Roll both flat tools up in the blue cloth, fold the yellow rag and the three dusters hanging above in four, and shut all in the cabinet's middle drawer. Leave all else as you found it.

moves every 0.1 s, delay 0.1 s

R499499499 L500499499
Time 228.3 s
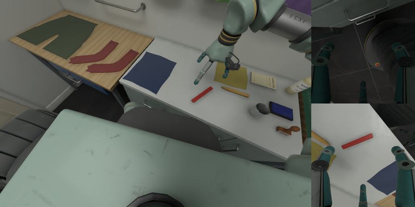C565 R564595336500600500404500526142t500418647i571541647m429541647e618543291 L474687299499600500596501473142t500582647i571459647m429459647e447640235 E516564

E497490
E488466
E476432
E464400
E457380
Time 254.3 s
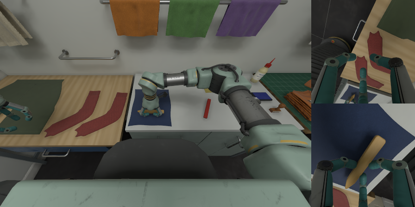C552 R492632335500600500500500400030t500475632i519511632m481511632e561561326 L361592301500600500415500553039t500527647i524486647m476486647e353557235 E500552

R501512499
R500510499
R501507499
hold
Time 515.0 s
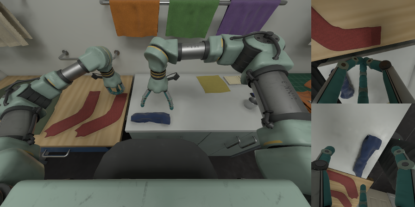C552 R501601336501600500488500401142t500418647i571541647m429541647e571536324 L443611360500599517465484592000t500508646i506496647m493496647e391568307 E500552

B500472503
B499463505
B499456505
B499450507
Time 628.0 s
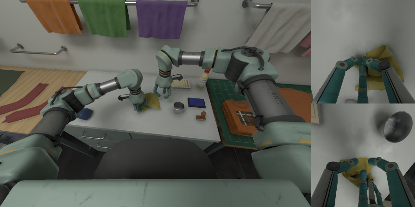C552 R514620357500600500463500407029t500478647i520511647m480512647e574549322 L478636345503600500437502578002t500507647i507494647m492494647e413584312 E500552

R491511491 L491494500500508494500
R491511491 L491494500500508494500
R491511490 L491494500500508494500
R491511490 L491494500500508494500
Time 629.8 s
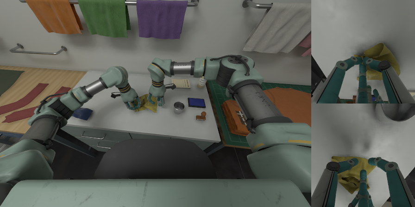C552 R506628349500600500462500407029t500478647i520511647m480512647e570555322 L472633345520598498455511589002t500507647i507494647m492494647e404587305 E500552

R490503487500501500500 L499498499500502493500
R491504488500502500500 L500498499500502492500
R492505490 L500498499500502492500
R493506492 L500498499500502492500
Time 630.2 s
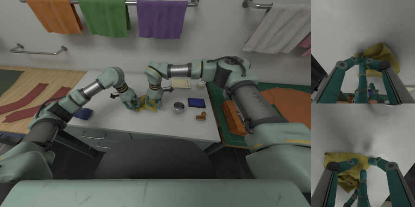C552 R502630345500600500461500408029t500478647i520511647m480512647e567557323 L472633345529596497459516590002t500507647i507494647m492494647e402591302 E500552

R494507494500501500500 L500498499500502492500
R496508496 L500498500500502492500
R497509498500501500500 L500498500500502492500
R499510499 L500498499501502493500
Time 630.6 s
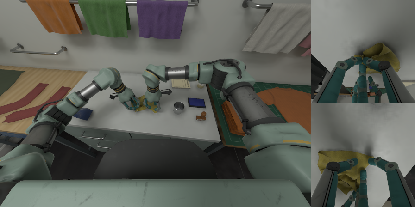C552 R500633344500600500460500408029t500478647i520511647m480512647e566559323 L472633346538592495463520591002t500507647i507494647m492494647e401594299 E500552

R499512499 L500498499501502493500
R500511498 L501498499500501494500
R500508498 L501498499500501495500
R500504499
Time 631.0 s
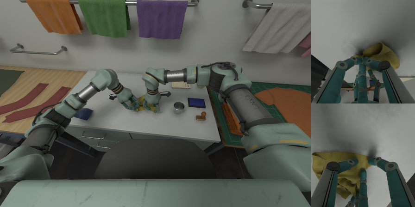C552 R500636344500600500459500409029t500478647i520511647m481511647e565561323 L472633346544590495466522591002t500507647i507494647m492494647e400595297 E500552

Rm499500500
hold
hold
Rt500505500i496498500m503498501
hold
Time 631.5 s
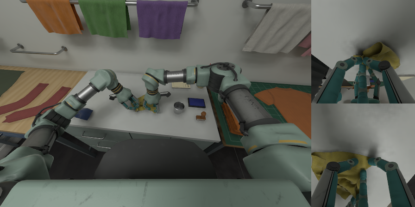C552 R497633344500600500461500408028t500478647i519511646m481511646e562557323 L469629345545589495465523591002t500507647i507494647m492494647e397592295 E500552

Rt500505500i496498500
Rt500505500i496498500m503498500
Rt500505500m503498500
Rt500505500i497498500
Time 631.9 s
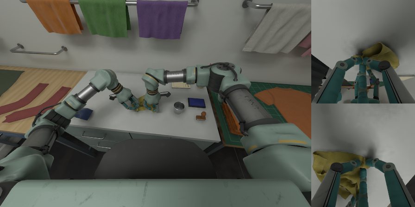C552 R496633344500600500461500408015t500486646i514508646m486508646e562557323 L469629345545589495465523591002t500507647i507494647m492494647e397592295 E500552

Rt500504500i497498501m502498501
Rt500504501i497498501m502498501
Rt500504501i497498501m503498501
Rt500505500i496498500m503498500
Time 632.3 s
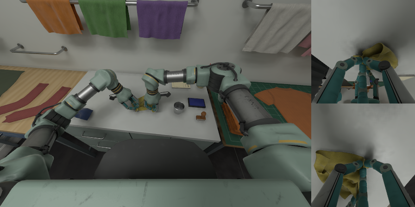C552 R496633344500600500461500408005t500492647i510505647m490506646e562557323 L469629345545589495465523591002t500507647i507494647m492494647e397592295 E500552

Rt500506500i495498500m504498500
Rt500501499i495497499m505498500
Ri499499499m505497500
Rt500506497i495497497m504498497
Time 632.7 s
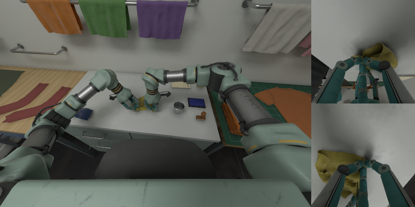C552 R492635346500600500462500408003t500491648i509505647m492505647e558560327 L465631347545589496464523590002t500507647i507494647m492494647e394595297 E500552

Rt500511496i491495495m507496495
Rt500513494i488493493m510494493
Rm510493494
hold
Rt500511495
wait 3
Rt500515492i483489489m515490490
Rt500519489i479486485m520487486
R502500498i478486485 L500498499500501502500
R502498498 L499496500501502504500
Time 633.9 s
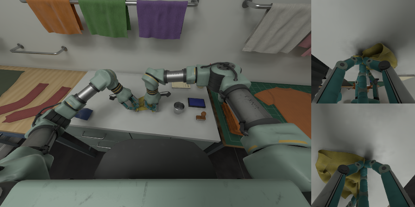C552 R496633344500600500461500408002t500494647i508506647m492507647e562557323 L469629345545589495465523591002t500507647i507494647m492494647e397592295 E500552

R503494498 L498495500502503506500
R503491498 L498494500502503508500
R504488498 L497494499502503509500
R503487498i478486484 L497494499502503509500
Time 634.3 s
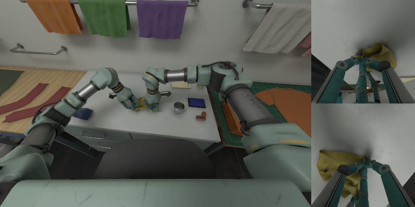C553 R496636344500600500460500408002t500494647i508506647m492507647e562561324 L467633346538592495467518592002t500507647i507494647m492494647e397594299 E500552

R503488498 L497494499502503509500
R503488499 L497495499502504508500
R503490499 L498495499502503507500
R503491499 L498496499502503506500
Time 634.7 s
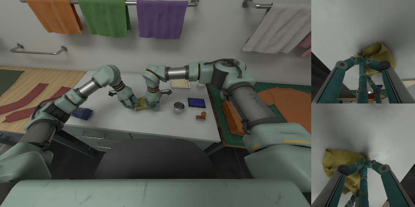C552 R501632344500600500460500409002t500494647i508506647m492507647e566558323 L470630346530595496469514594002t500507647i507494647m492494647e401590302 E500552

hold
hold
R501498499
R501498499
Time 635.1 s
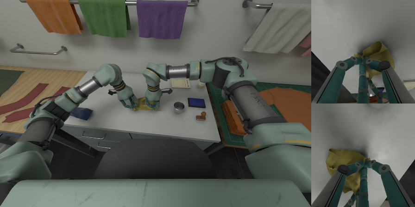C552 R501630344500600500460500409002t500494647i508506647m492507647e567557323 L469630346526597497471511595002t500507647i507494647m492494647e401588303 E500552

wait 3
R500492499500500502500 L500492501501501502500
R500484501500499503500 L500484503501502504500
R499473502501498505500 L500473506502504507500
R498466503501498506500 L500466507502505509500
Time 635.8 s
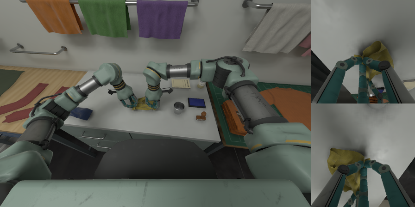C552 R501627344498600500460499408002t500494647i508506647m492507647e568555323 L469627347524597497472510595002t500507647i507494647m492494647e402585305 E500552

R498461503501498507500 L499461507502505510500
R498459503501498507500 L499459506502505510500
R498458503 L499458505501504508500
R498458502 L498457504
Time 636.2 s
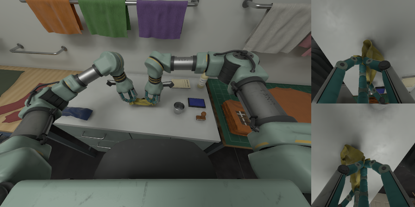C552 R500617346492600501462498408002t500494647i508506647m492507647e571550322 L468617349515599498476505597002t500507647i507494647m492494647e404575309 E500552

R498458502 L498457503
R498458501 L498457502
R498458501 L498458501
R499460501 L498459501e503475504
